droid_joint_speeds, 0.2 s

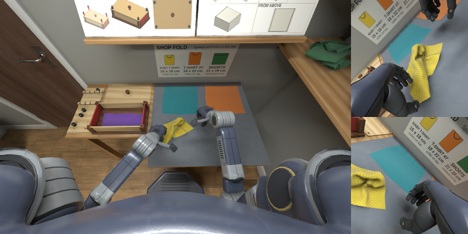R joints 23 -3 -29 108 3 -68 -7, 438 -143 92, 0 0 -100, 98 20 0, 40, tips 14 19 124, 21 74 125, 4 74 125, -12 75 122, -28 77 109. L joints -51 -19 14 115 -13 -62 30, 343 72 67, 0 -1 -100, -98 21 -1, 42, tips 15 -18 124, 21 -75 125, 4 -75 125, -12 -74 122, -27 -76 109. Torso joints 660. Base. Head 0 60. Camera 98 0 724, 50 0 -87, 0 -100 0

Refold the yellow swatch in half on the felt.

[0.00, 0.00, 0.00, 0.00, 0.00, 0.00, 0.00, 0.58, 0.000, 0.000, 0.000, 0.000, 0.000, 0.000, 0.000, 0.000, 0.000, 0.000, 0.000, 0.000, 0.000, 0.000, 0.000, 0.05, 0.35, 0.19, -0.08, 0.16, -0.20, -0.35, 0.58, 0.000, 0.000, 0.000, 0.000, 0.000, 0.000, 0.000, 0.000, 0.000, 0.000, 0.000, 0.000, 0.000, 0.000, 0.000, 0.000, 0.000, 0.000, 0.00, 0.00, 0.00]
